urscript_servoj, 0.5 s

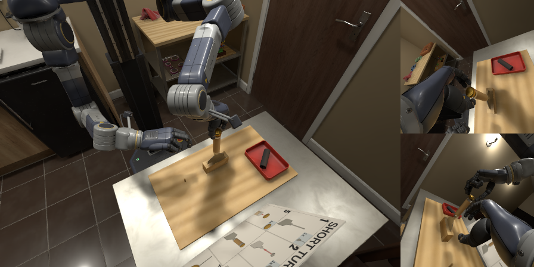R joints 24 15 -34 95 -113 64 121, 485 11 976, 24 52 -82, 35 74 57, 44, tips 15 17 125, 24 76 126, 6 76 126, -10 40 66, -21 39 60. L joints 1 100 -116 51 103 -112 162, 532 125 1040, 0 0 -100, 47 -88 0, 37, tips 15 -20 124, 24 -72 125, 6 -73 126, -10 -40 66, -21 -39 59. Torso joints 643. Base. Camera 858 -103 1521, -56 28 -78, 49 87 -4
servoj([0.4234, 0.2682, -0.5952, 1.6651, -1.9651, 1.1084, 2.1182]) # right
rq_move(137) # right
set_thumb([0.015, 0.017, 0.125]) # right
set_index([0.024, 0.076, 0.126]) # right
set_middle([0.006, 0.076, 0.126]) # right
set_ring([-0.010, 0.040, 0.066]) # right
set_little([-0.021, 0.039, 0.060]) # right
servoj([0.0244, 1.7482, -2.0253, 0.8909, 1.8048, -1.9536, 2.8207]) # left
rq_move(156) # left
set_thumb([0.015, -0.020, 0.124]) # left
set_index([0.024, -0.072, 0.125]) # left
set_middle([0.006, -0.073, 0.126]) # left
set_ring([-0.010, -0.040, 0.066]) # left
set_little([-0.021, -0.039, 0.059]) # left
set_torso([0.643])
set_base([0.000, 0.000, 0.0000])

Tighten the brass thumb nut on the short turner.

set_index([0.023, 0.076, 0.125]) # right
set_little([-0.021, 0.039, 0.059]) # right
servoj([0.0240, 1.7455, -2.0249, 0.8898, 1.8024, -1.9513, 2.8197]) # left
rq_move(182) # left
set_thumb([0.015, -0.025, 0.124]) # left
set_index([0.023, -0.067, 0.125]) # left
set_middle([0.006, -0.068, 0.126]) # left
set_little([-0.021, -0.040, 0.059]) # left
set_base([0.000, 0.000, -0.0001])
